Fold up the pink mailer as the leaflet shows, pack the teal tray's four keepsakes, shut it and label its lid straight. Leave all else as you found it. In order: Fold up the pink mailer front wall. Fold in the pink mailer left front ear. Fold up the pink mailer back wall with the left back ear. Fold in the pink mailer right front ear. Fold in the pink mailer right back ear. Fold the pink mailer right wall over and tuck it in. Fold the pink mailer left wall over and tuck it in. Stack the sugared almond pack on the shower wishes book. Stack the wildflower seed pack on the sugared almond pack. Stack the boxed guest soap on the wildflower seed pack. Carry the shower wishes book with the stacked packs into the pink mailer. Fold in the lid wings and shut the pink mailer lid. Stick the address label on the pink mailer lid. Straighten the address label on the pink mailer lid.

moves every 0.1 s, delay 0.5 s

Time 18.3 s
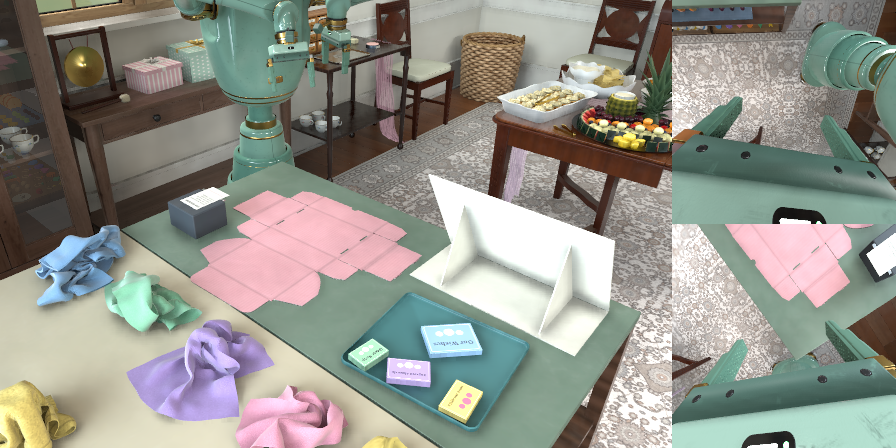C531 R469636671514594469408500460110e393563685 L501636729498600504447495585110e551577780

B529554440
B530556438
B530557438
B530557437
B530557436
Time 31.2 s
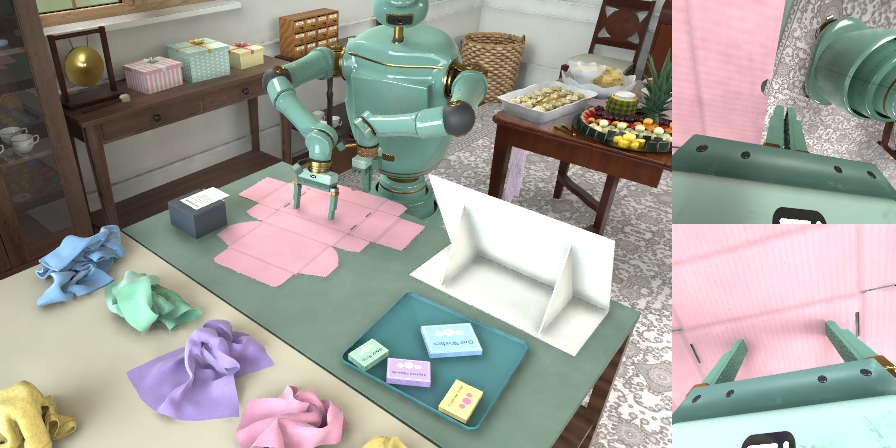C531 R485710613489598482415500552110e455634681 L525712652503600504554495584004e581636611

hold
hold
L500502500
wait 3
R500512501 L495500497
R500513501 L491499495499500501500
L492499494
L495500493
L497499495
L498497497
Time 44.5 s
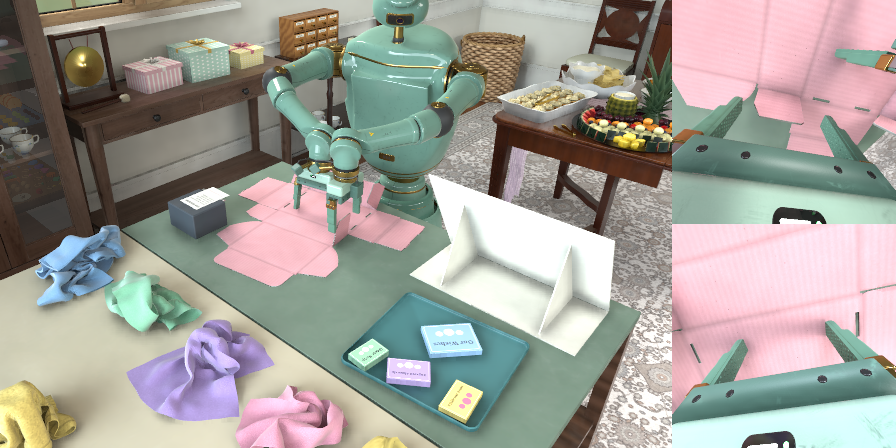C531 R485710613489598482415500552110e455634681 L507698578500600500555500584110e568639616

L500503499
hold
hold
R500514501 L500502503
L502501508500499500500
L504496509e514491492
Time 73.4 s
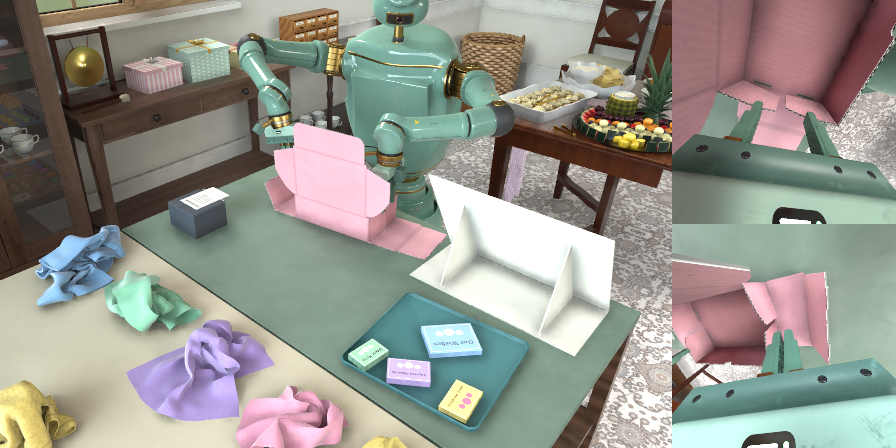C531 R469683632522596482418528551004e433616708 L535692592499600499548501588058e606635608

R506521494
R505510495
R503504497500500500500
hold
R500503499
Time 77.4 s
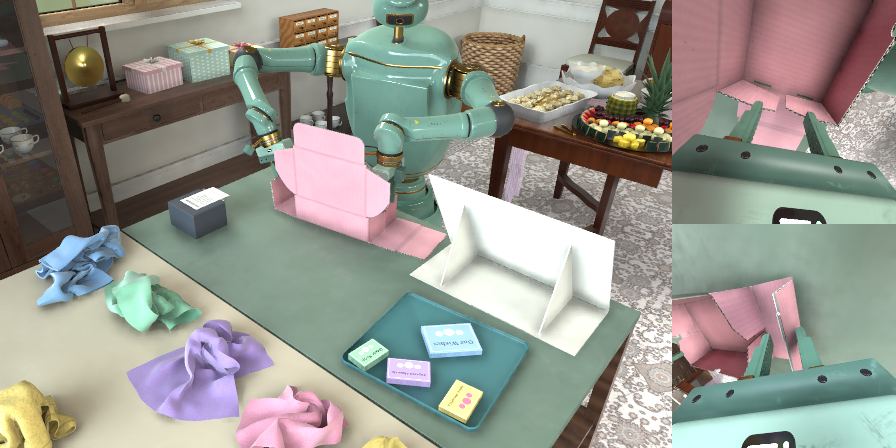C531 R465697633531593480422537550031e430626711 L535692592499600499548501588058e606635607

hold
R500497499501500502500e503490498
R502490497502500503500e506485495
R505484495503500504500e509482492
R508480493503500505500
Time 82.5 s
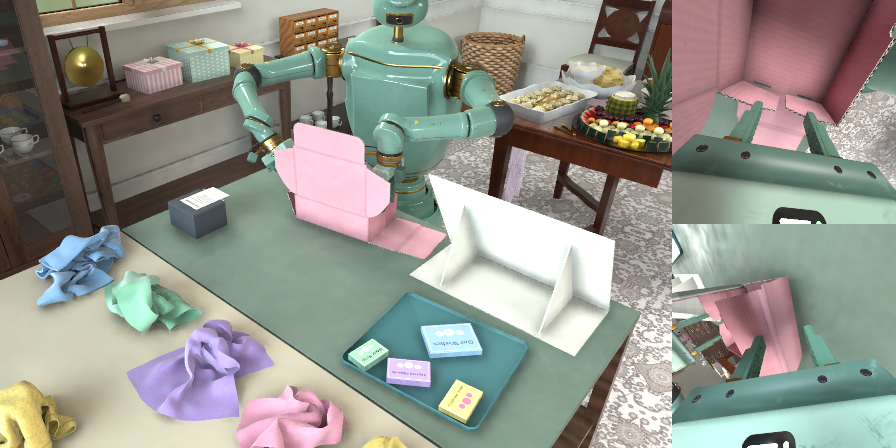C531 R477694626554577467435563542059e428640712 L535692592499600499548501588058e606635608

R496518500514500522500
R493519502509500519488
R489518499495501518500
R489517494481500518492
R489511493475500516494e497481506
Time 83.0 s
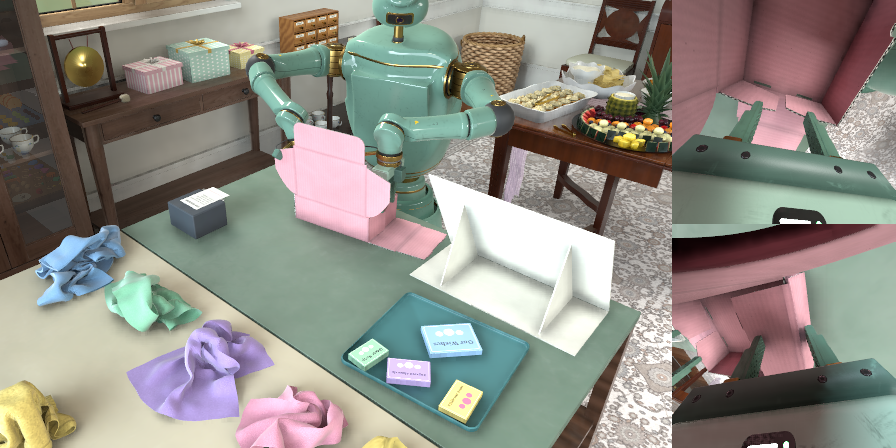C531 R486695620526595485419530551057e443627692 L535692592499600499548501588058e606635608

R490507494477499514479
R493505497486499509500
R495505499
hold
R497507499
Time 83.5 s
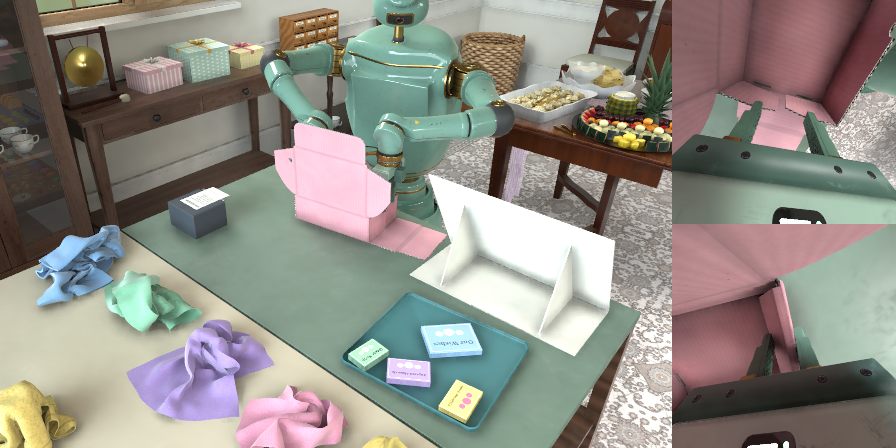C531 R483703620492599489416500554029e453622684 L535692592499600499548501588059e606635608

R496511499
R496516500
R496521500
R496526500
R496530500
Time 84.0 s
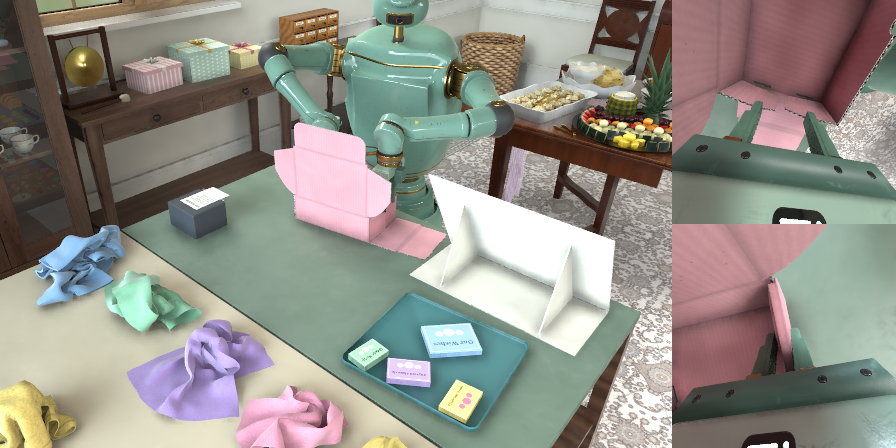C531 R481703618479590462415503553020e452617686 L535692592499600499548501588058e606635607

R498504497501500500500 L498504497500500500500
R498504497501500499500
hold
hold
hold
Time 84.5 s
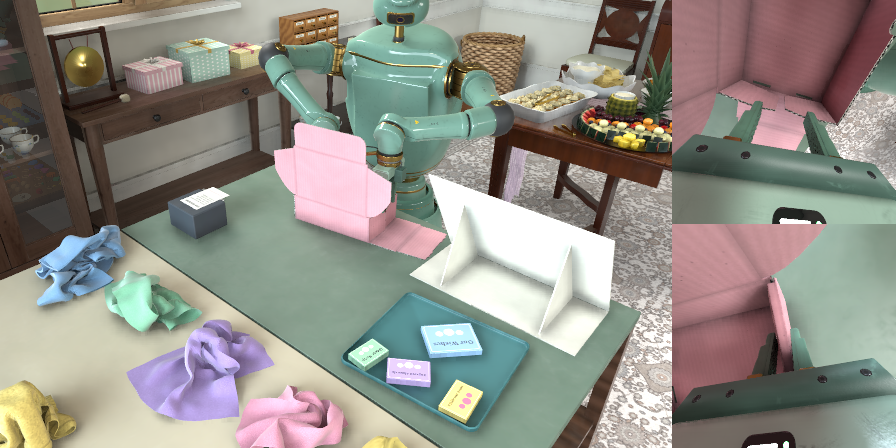C531 R481703618478589461415502553019e452618686 L535692592499600499548501588059e605635607

R500501500500500500500
hold
hold
hold
hold
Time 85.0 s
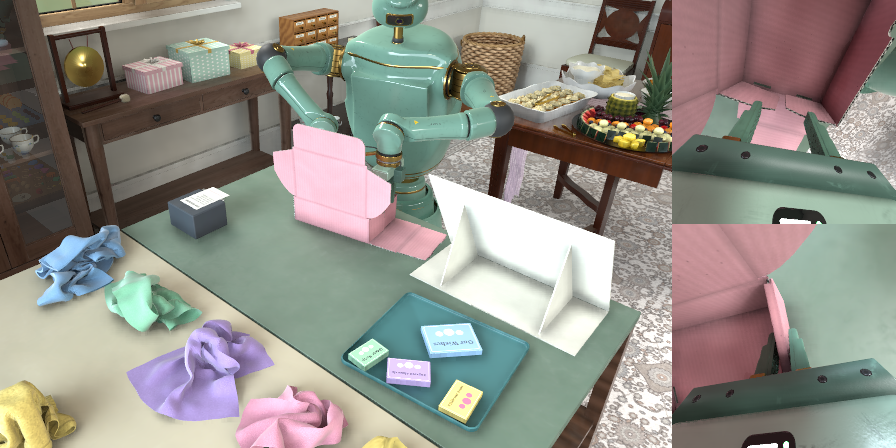C531 R480703617479589460415504553015e451618686 L534692591499600499548502588060e605635607

R500501500500500500500
hold
hold
hold
R501502500500500500515 L501508500
L501510500
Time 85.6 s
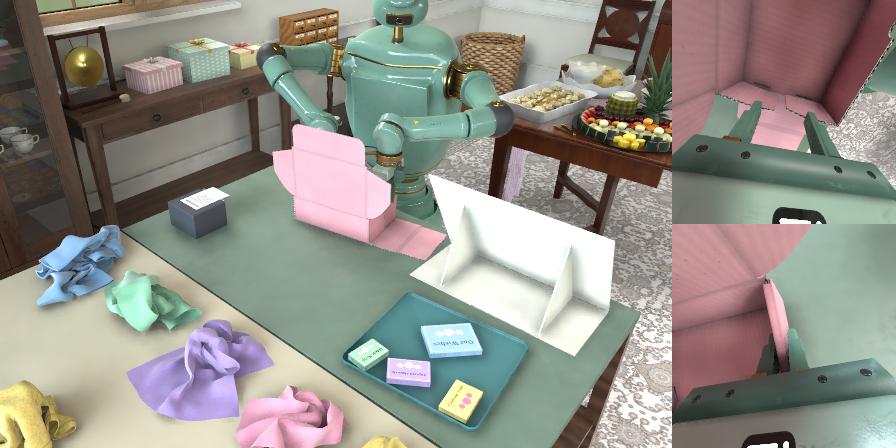C531 R480703617479589459415504553013e451618687 L534692591499600499548502588059e606635607

R500504501503500502500 L501510500501500499500
R499506501506500503500
hold
R500502500502500501500
hold
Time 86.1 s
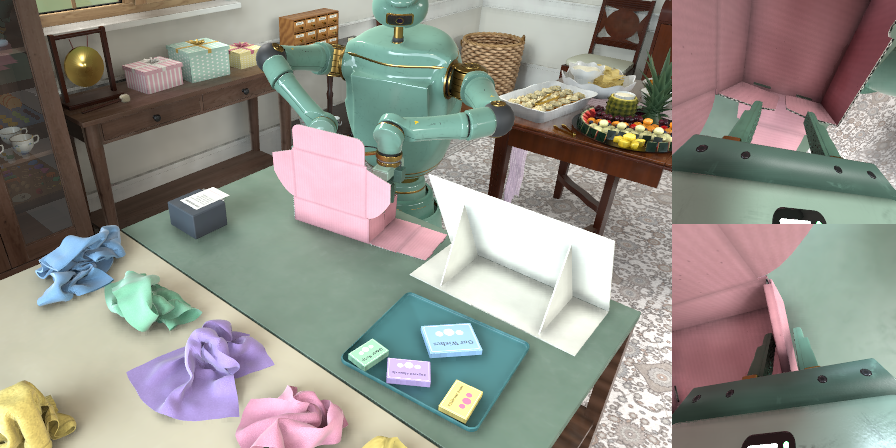C531 R480703617479589459415504553027e451618687 L534692591499600499548502588059e606635607

R500502499500500500481
hold
R500502500
hold
hold
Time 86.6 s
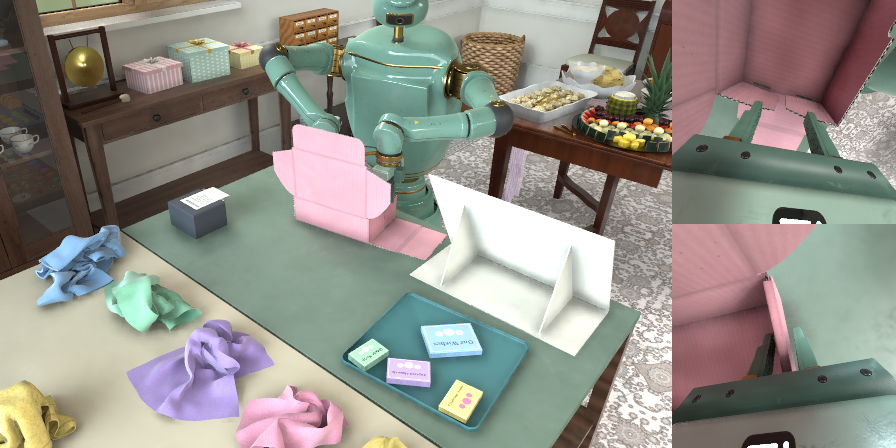C531 R480704618476590464415499553027e453618685 L534692591499600499548502588059e605635607

R501502500501500501497
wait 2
R501507500
R501512500
R500516500
R500520500
R500519500501501501500
R500519500501501500504
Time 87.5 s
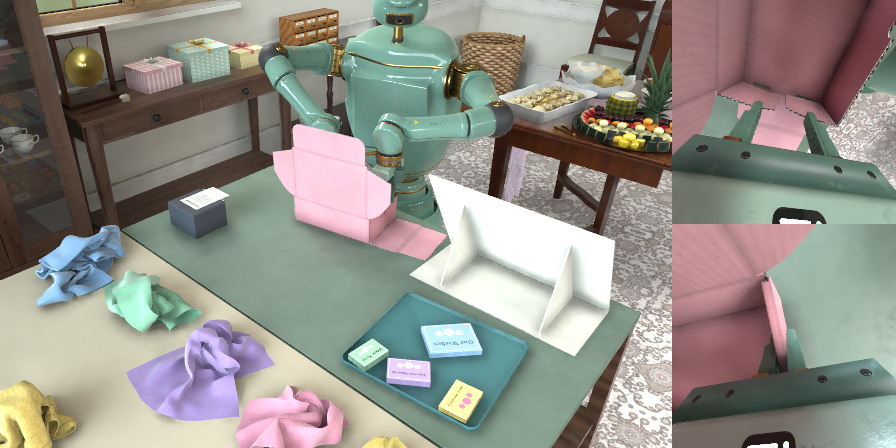C531 R480704618477590464415499553009e453618685 L534692591499600499548502588059e605635607

hold
R500516500
hold
hold
hold
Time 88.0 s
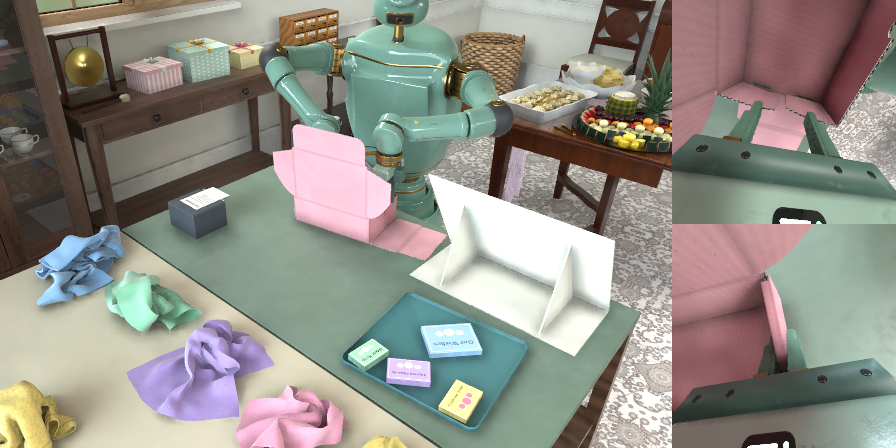C531 R480705618477590463415499553010e453619685 L534692591499600498548502588059e605635607

hold
R500510500 L504495500
R500507500 L507482500501497499500
R498506502 L509480497500487500500
R495506504501499500500 L511487497500477500500
R489506508 L510495500501471500500
R483506513501498501500 L507498504501468499460
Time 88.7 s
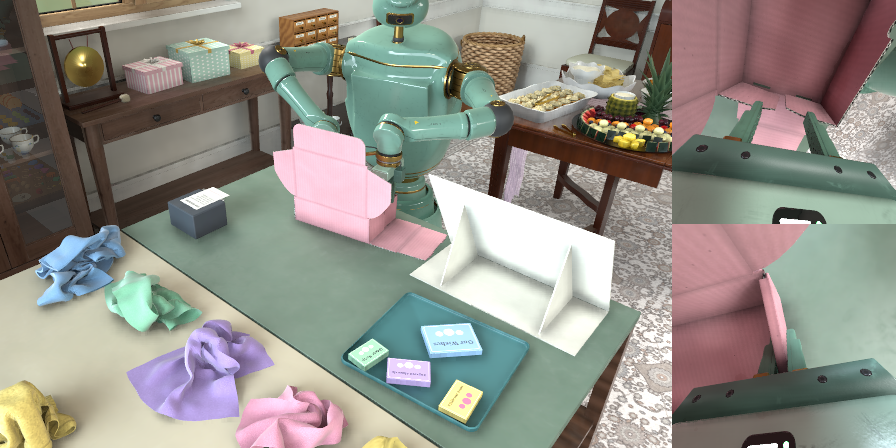C531 R480706618477590463415500553009e453619685 L534692591499600499548502588058e605635607

R478505516501497501500 L504499508501465499460
R475505518501496500500e477503521 L504501511501462499460
R473505519501496500500e473508526 L504503513500463499480
R472505520501497500500e475507527 L503505513500465499500
R473505519501497500500 L503507513500469499500
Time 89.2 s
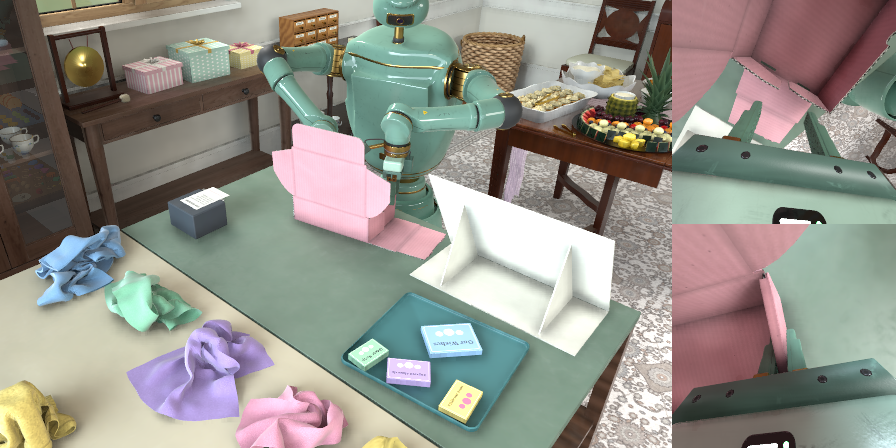C531 R478706619477590463415500552009e450619687 L540685591499600499520501598060e610629608

R474505518502497500500 L505510511500472499500
R477505517502497501500 L510513505500472499500
R482505515502497500500e487504521 L516516499499472498500
R487504510e490507516 L523517492499472498500
R491505507e493507511 L525516489499474499500
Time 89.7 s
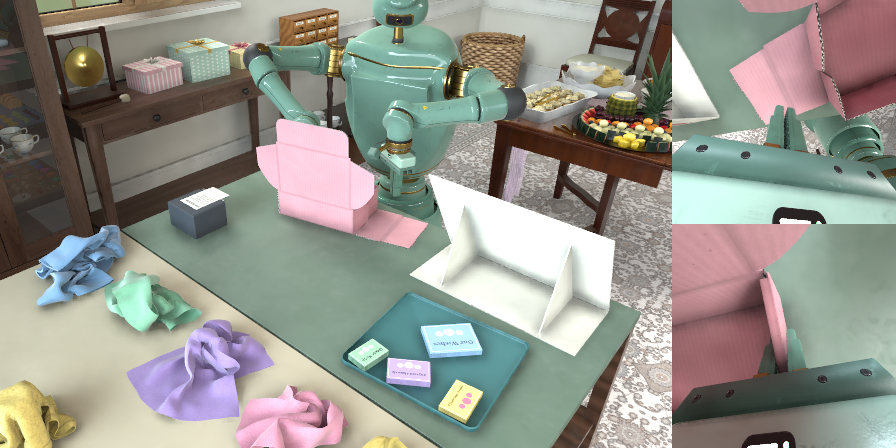C531 R465706628479590461411500546009e438621699 L542685596501600500455501589003e612623609

L516511492500484499500
R498506503 L506507497
R499506502501500500500 L500519500
L500535500
L500537500
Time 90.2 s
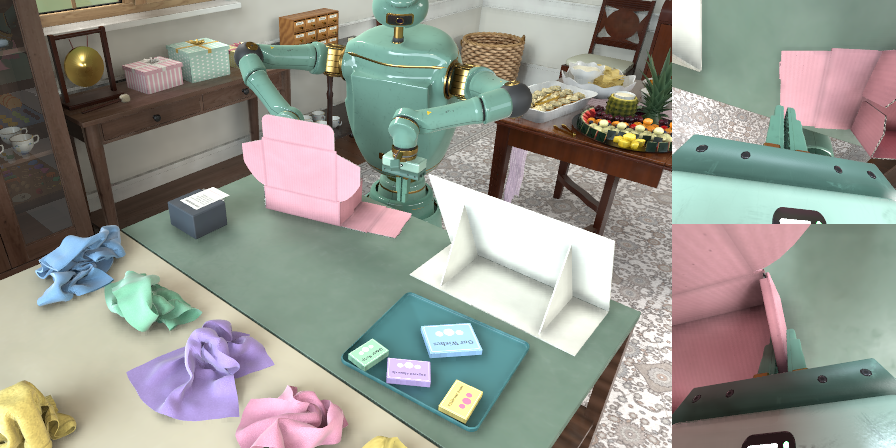C531 R455706635482590460409500541009e430623711 L549691597504600499416504554003e616622609

L500530501
L499522501
L499516501
L500510500
L500506500
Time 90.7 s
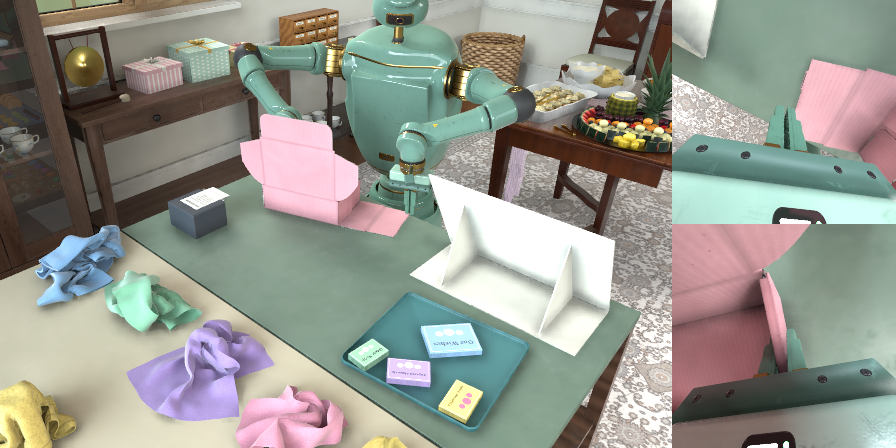C531 R454706636482590460409500541009e429624712 L553701595505600500409505541003e618627609

hold
hold
R499507501 L495506499500500500500
R499508501 L490505498
R500509501 L487505499500501500500
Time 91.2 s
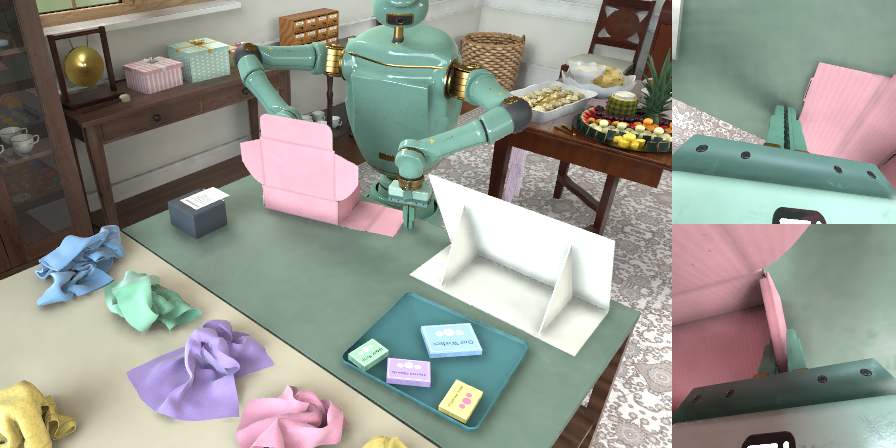C531 R454706636482590460409500541009e429624712 L553711596505600499409504542003e617632609

L488505500
L492503501500500501500
L495501500501500502500
L494496500503500507500
L494490501505499512500
L493487504508500517500
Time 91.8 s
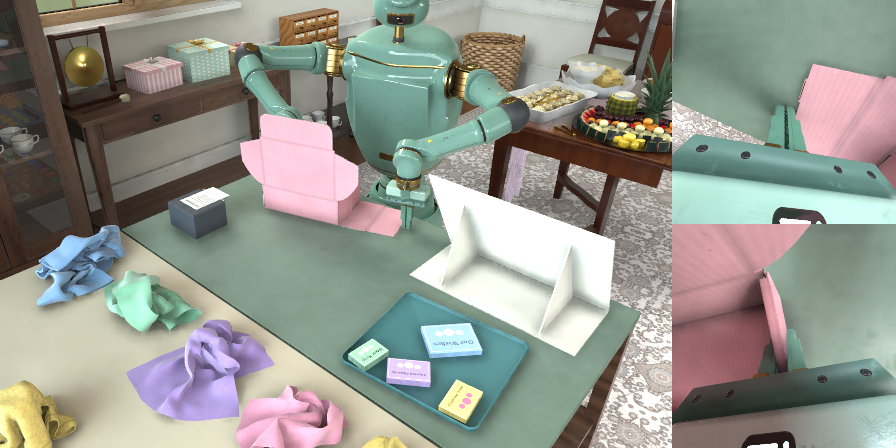C531 R454706636482590461409499541009e429624712 L551711596505600499409505542002e614633608

L491487505510500521500
L489488505510500522500
L486490506510500522500
L482492508510500521500
L479495510510500519500
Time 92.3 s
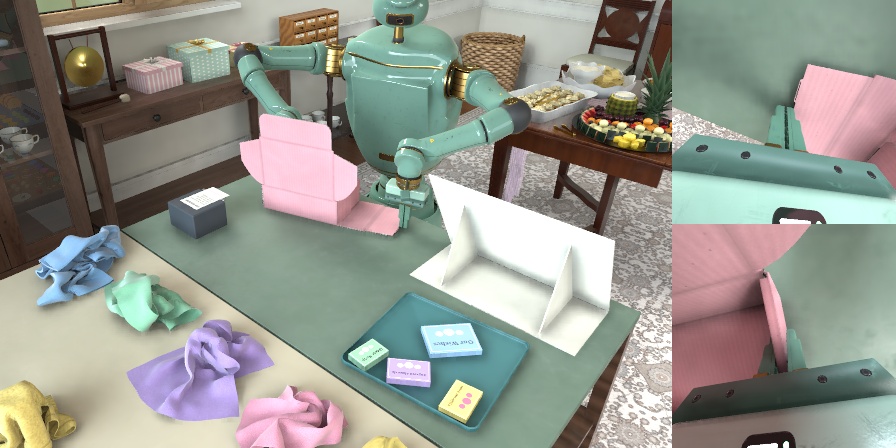C531 R453706636481590461409499542009e429624712 L549709595497600503409496542002e618633609

L478499510509500517500
L480500509507499516500
L482502508505499513500e501507501
L482503508504500508500e496505499
L481498509502500504500e492502497
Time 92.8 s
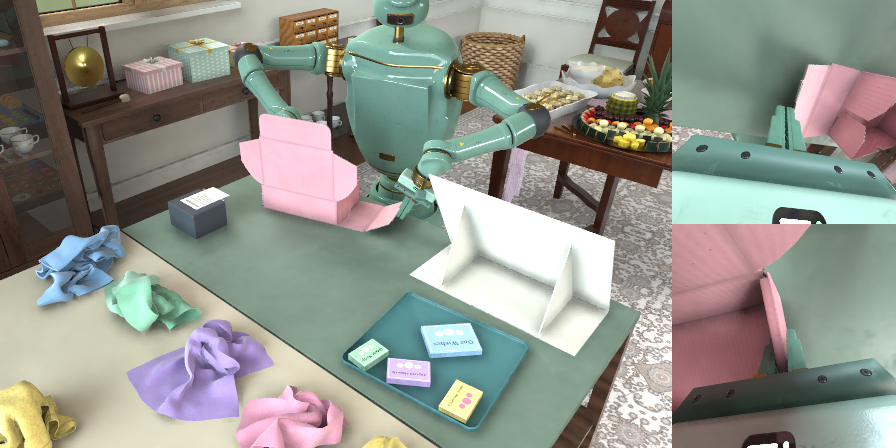C531 R453706636481590461409499542009e429624712 L545702597461590519418457538003e631639613

L484493508501500502522e493497497
L486486507
L486481507500500500524
L481479508
L476482511500500500508
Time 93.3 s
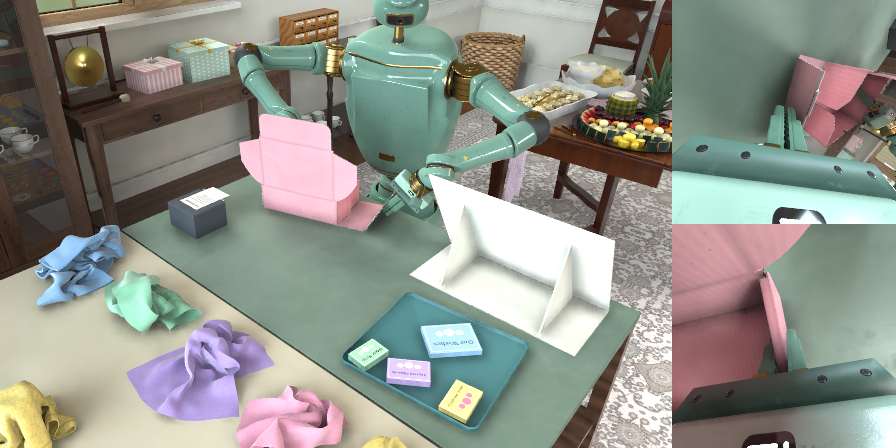C531 R453706636481590461409499542009e429624712 L536702601442576528431435532003e632644613

L471487513500500498500
L468492515498501496504
L470499514496501491500
L476505511494500487500
L487506506495500490500
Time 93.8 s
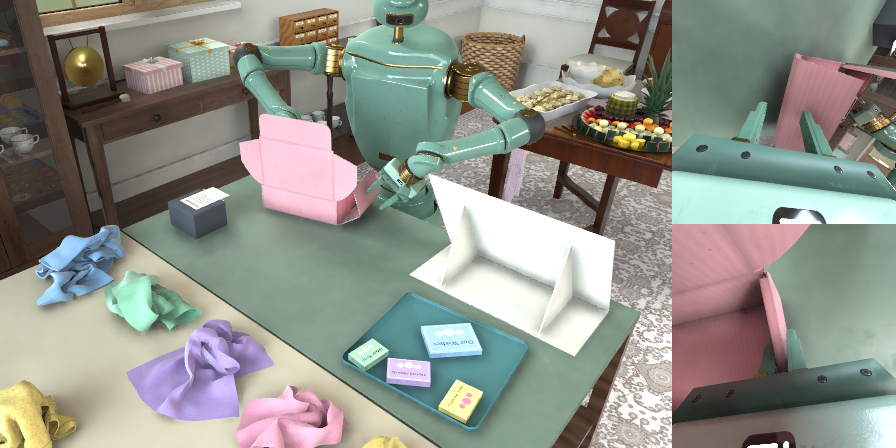C531 R453706636481590461409499541009e429624712 L527693606440575529432433531047e627641611

L496504502
hold
hold
L495509502498500494500
L490514505495501488500e469485500
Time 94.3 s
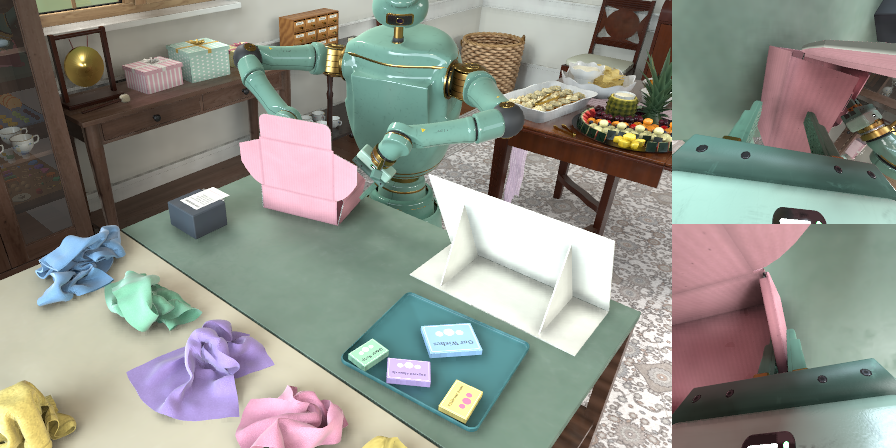C531 R453706636481590461409499542009e429624712 L511690613449583524425444534059e610635608

R501508501 L488513506495501488500e466483502
L489510505495500489497e470488503
L494513504492500483500e460484507
L498519502489501476491e449480512
L503519499489501476500
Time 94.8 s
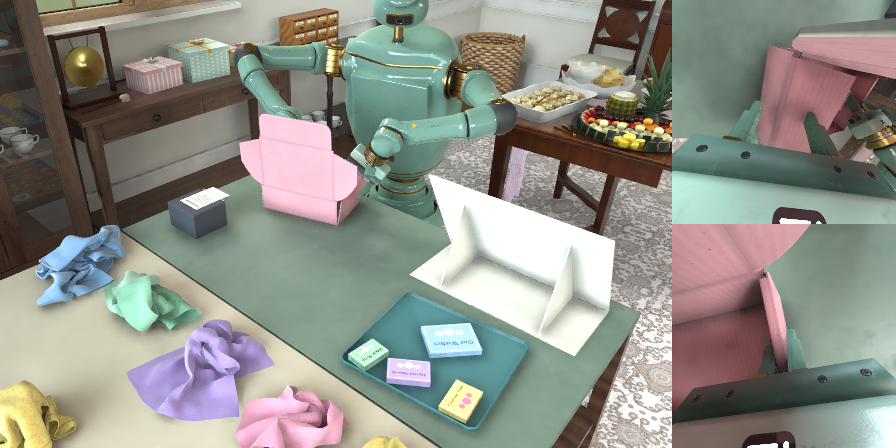C531 R453706636481590461409499541009e429624712 L510691613455586522421450535059e605633607

L508518495489500482488
L507517491482499495500
L503515488475499506494
L501510488473500511500
L502507488475500511500
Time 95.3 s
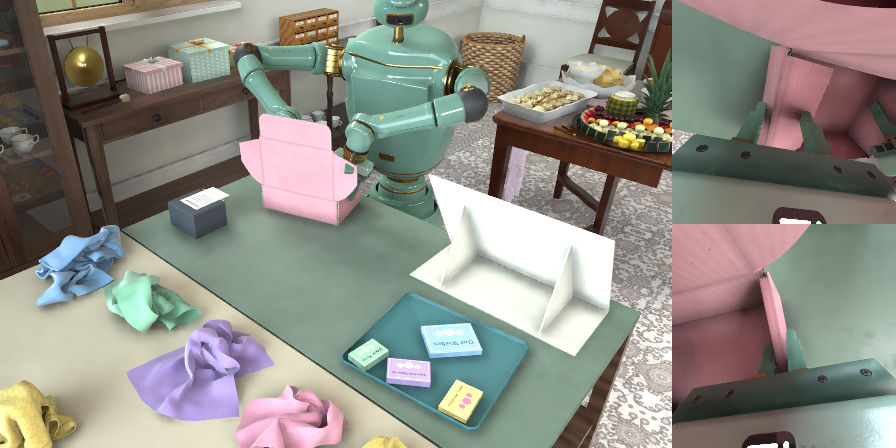C531 R453706636481590461409499541009e429624712 L505697616483598509411480541047e584625610

L502505492485500507500
L503505495494500502476
hold
hold
hold
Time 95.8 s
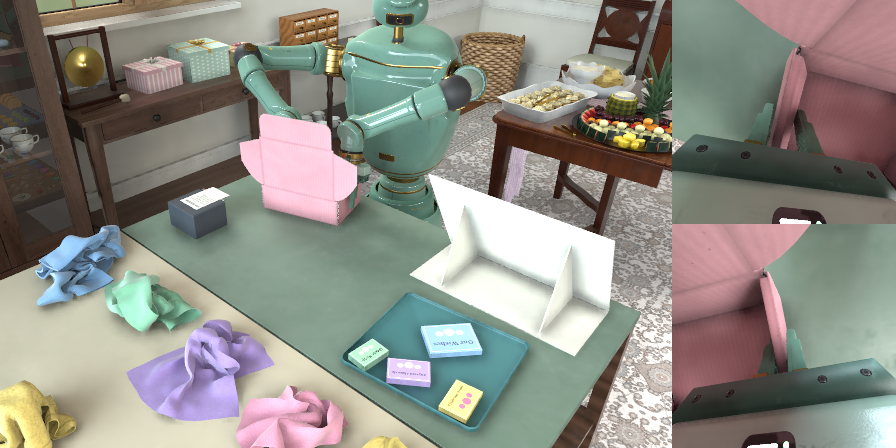C531 R454706636481590461409499542009e429624712 L507704612488596474409500542031e577619614

hold
L501507497
hold
hold
hold
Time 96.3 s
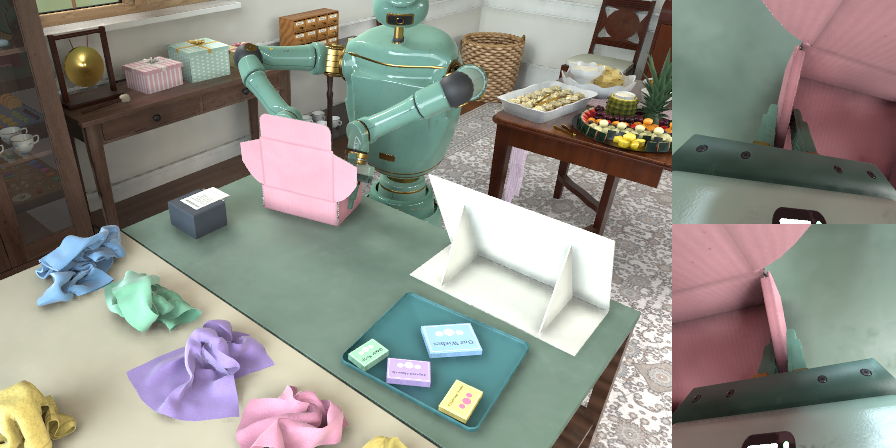C531 R454706636481590461409500542009e429625712 L507703610479590462409497542018e578618614

hold
hold
hold
L499502499500500500500
hold
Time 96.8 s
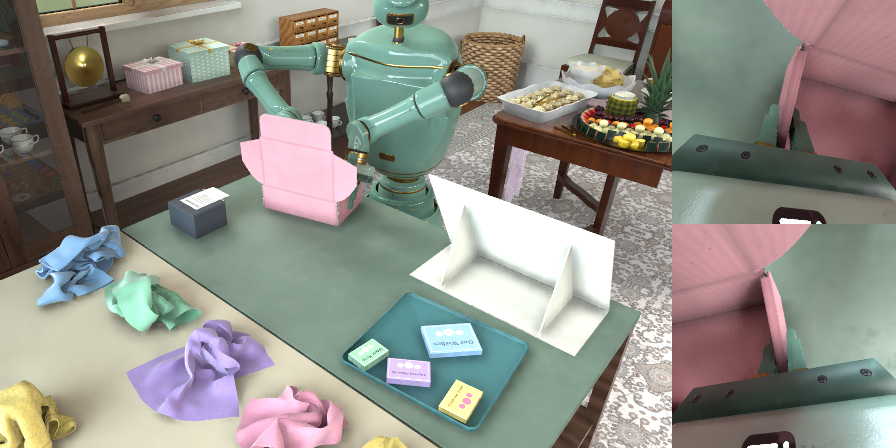C531 R454706636481590461409500542009e429625712 L508703610480590462409498542015e578617614

hold
hold
L500501500500500500500
hold
hold
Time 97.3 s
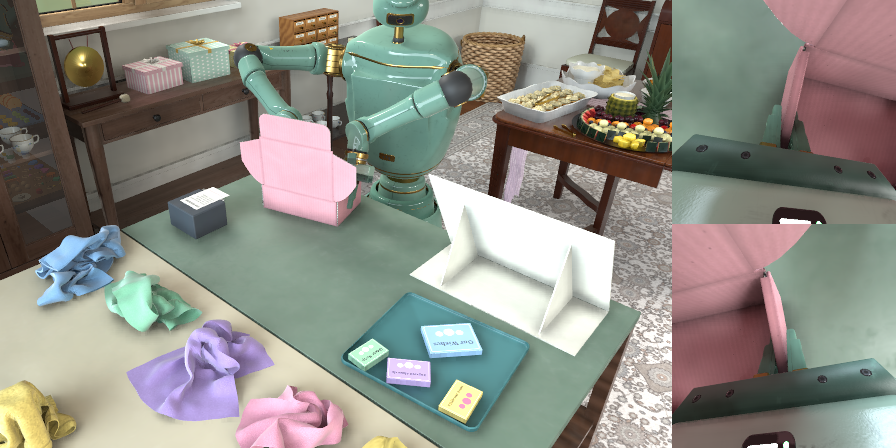C531 R454706636481590461409499542009e429624712 L508703610482590461410501543009e577617614

hold
L499502499500500500518
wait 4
L500502501
L501503501501499500500
hold
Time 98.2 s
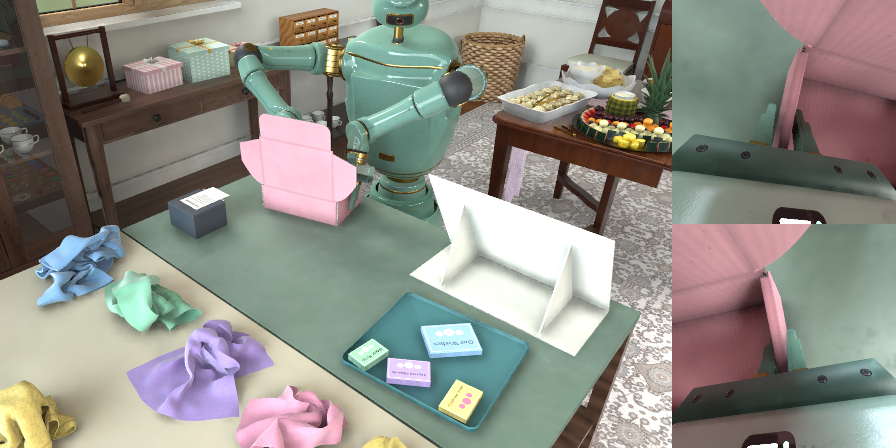C531 R454706636481590461409499542009e429624712 L508703610482590460410501543027e577617614

L500502500501499500500
L499501500500499500480
L500501500500500500500
hold
hold
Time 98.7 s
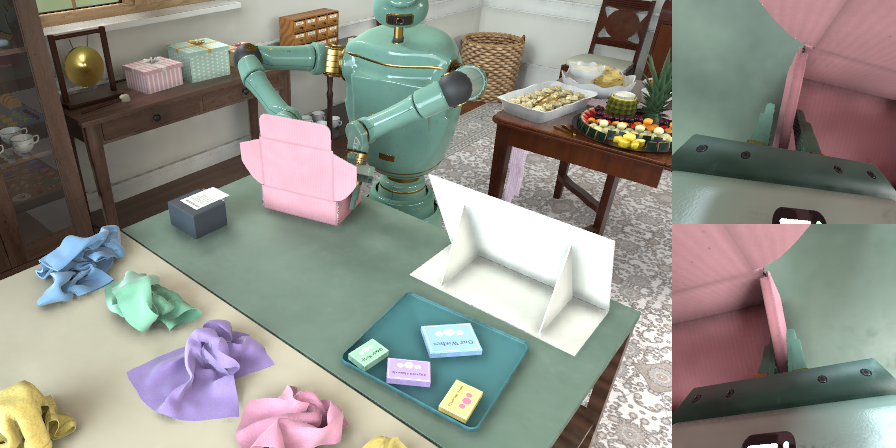C531 R454706636481590461409500542009e429624712 L508704610482590461410500543027e577617614

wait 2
L500507500
L500512500
L500516500
L501519500
L501518500
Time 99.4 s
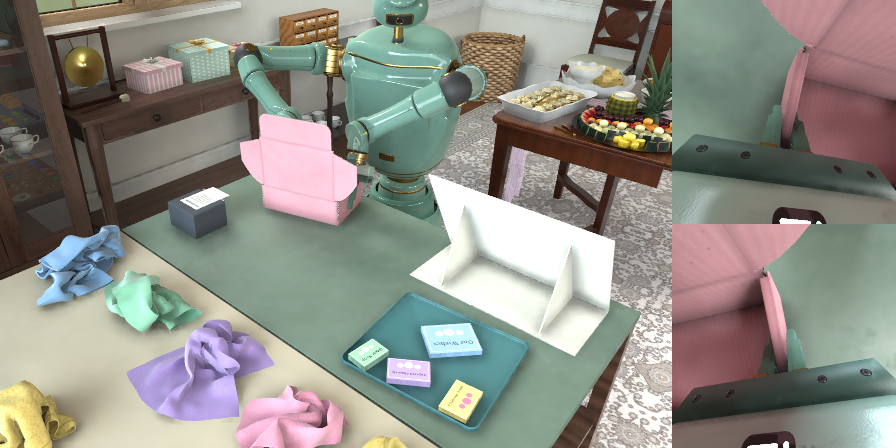C531 R454706636482590461409500542009e429624712 L508704610482590461409500542009e577617614

hold
L500514499
hold
hold
hold
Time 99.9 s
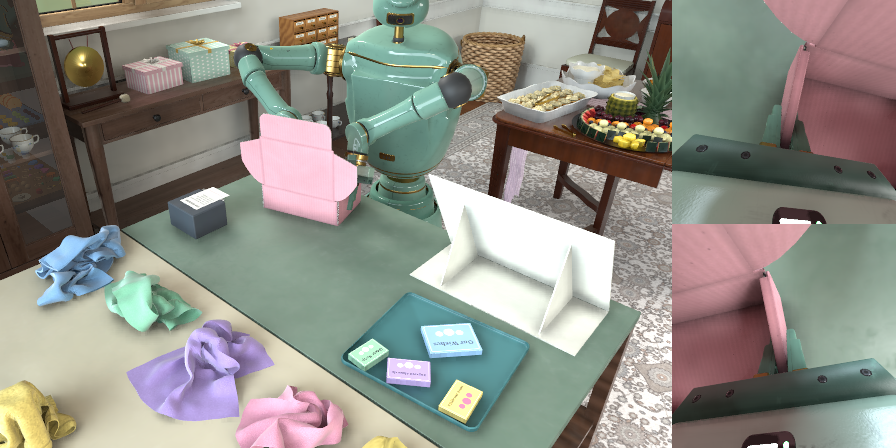C531 R454706636481590461409499542009e429625712 L508705610482590461409501543009e576618614

R499502499500500500500
hold
hold
hold
R499502499500500500525 L500506499
R500499500502500500500 L500502499501500500525
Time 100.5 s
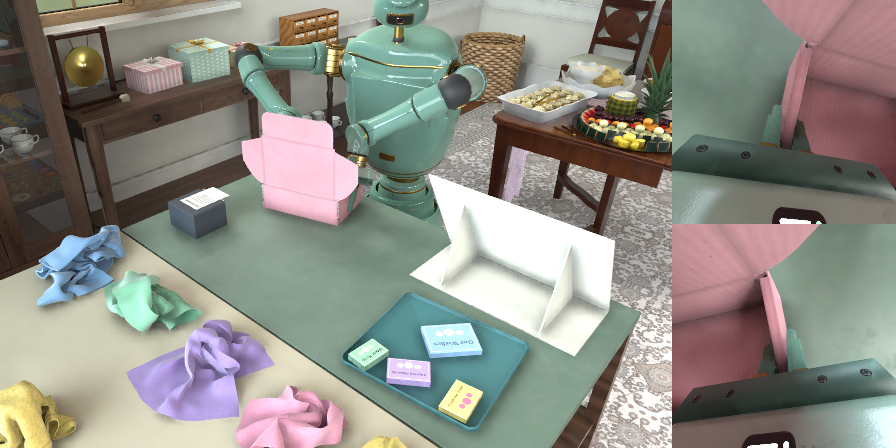C531 R454706636481590461409499542009e429625712 L508706610482590461409500543009e576619614

R502483506507499498500 L500501499
R506464512511499496500 L501497501501499500500
R508453514513500494500 L504475507507499497500
R509451514514500494500 L506453513513500494500
R513450517512501494500 L509443514516498493500
R517451521510502495500 L515442513516495493500
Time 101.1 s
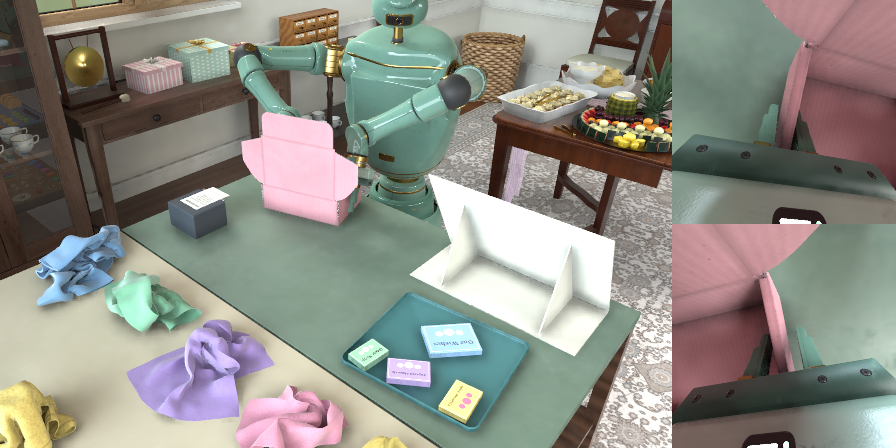C531 R453705636482591463409499542034e429624712 L508706610482590461410500543032e577619614

R520452523508503496500 L523442511513488495500
R522453524508504497500 L531443509510482497504
R522454525508504497500 L535445508509480498500
R522453525507504496500 L536444507509479498540
R522453525507504496500e512476513 L536444507509479497540e534475514
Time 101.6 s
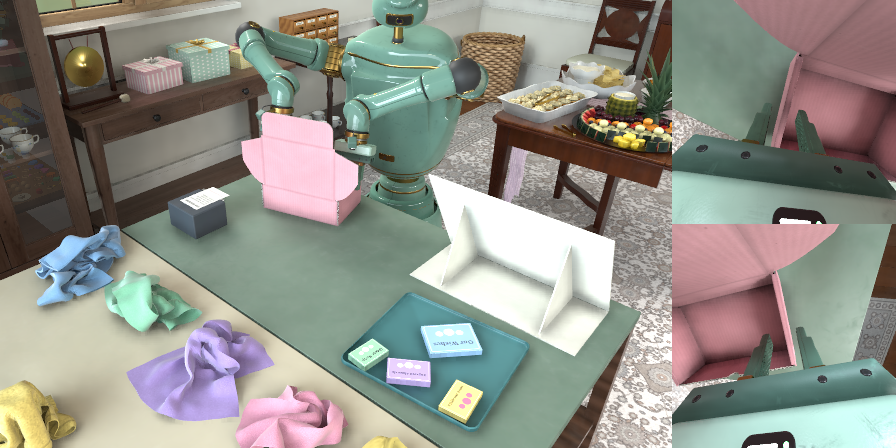C531 R458679644491598483409499542034e432608716 L511686614490597478408500540034e582608615

R520456524507503497500e508485509 L533449507509480497512e531488508
R513473515505502498500e504493504 L521468504506487498500e519496503
R505492505 L508490501
R500501501 L501500501
hold
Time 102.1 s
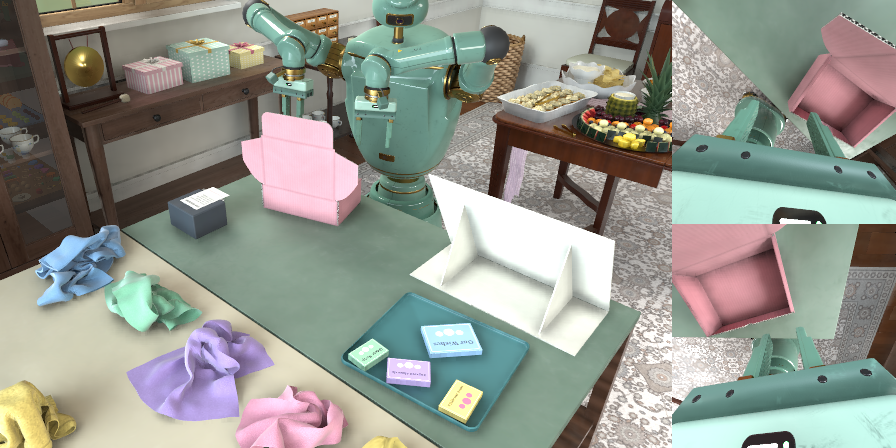C531 R469653657497600496412499548034e437592723 L528655619498600494400498507078e599590621

hold
hold
R501500501
L501500501
R501500502
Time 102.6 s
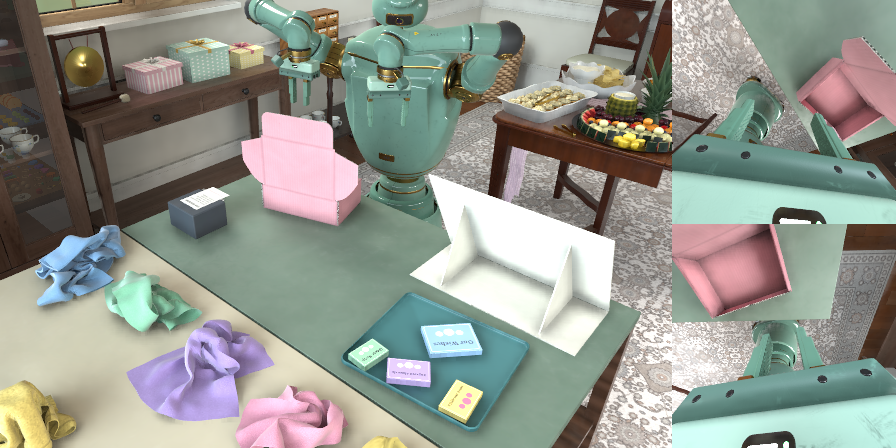C531 R473644662499600501413499550034e439589725 L535644620500600501400500492080e607588623

hold
hold
R500501500
R501497501 L501497501
R501489502e504488503 L501489502e501486507
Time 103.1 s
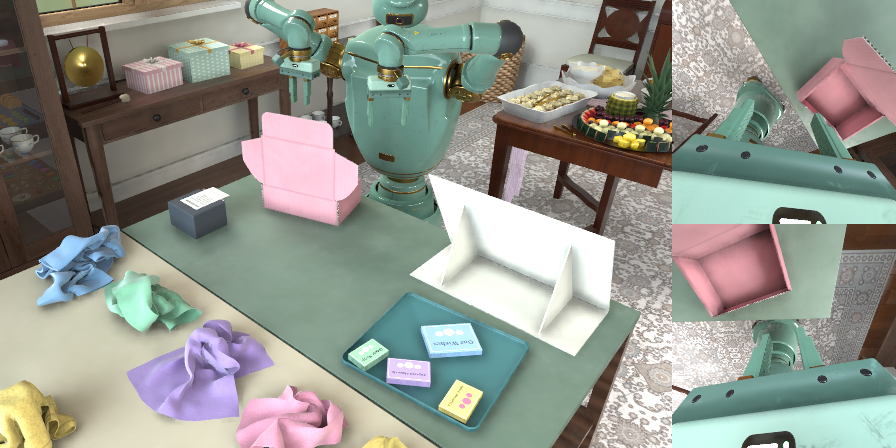C531 R474643662499600501414499550034e439588725 L535643620500600501400501492080e607588623

R501481502e506479505 L501481503e501477510
R502476502e507475504 L501476503e500474510
R501475501e507476504 L501476501e500475509
R500479499e506477503 L500479499e499477508
R499485499e505480502 L499484499e499480505
R499492499e503485501 L499492499e498485503
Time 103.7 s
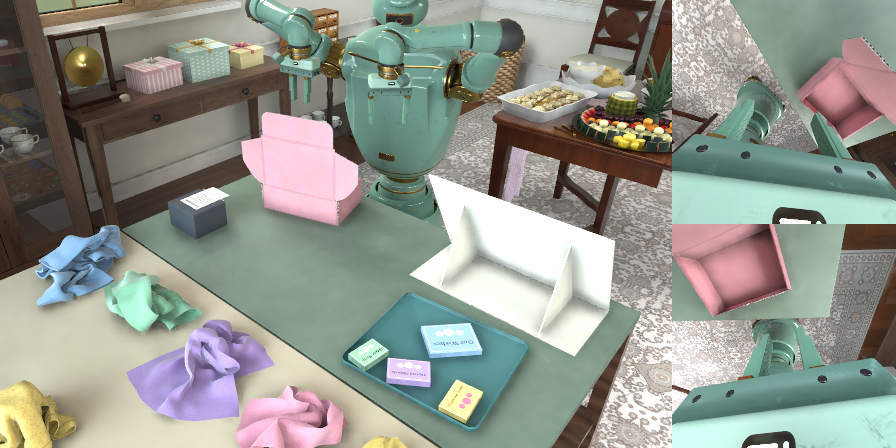C531 R474641662499600502414499550034e440587726 L536641620501600501400501492080e608585624

hold
L500502499
R500502500
hold
hold
